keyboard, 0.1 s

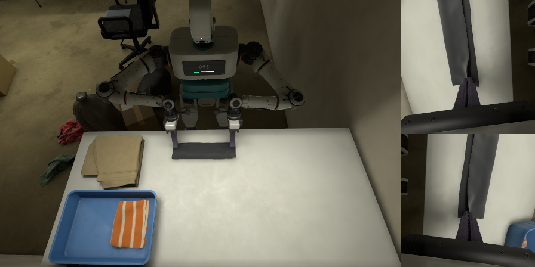R -192 1023 490, 0 88 -47, -2 -47 -88, 2. L 116 1022 486, -1 89 -46, 1 46 89, 2. Base. Camera 1869, -5 88 48, 100 5 0

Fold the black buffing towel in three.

R> s2 z12 L> s1 z16
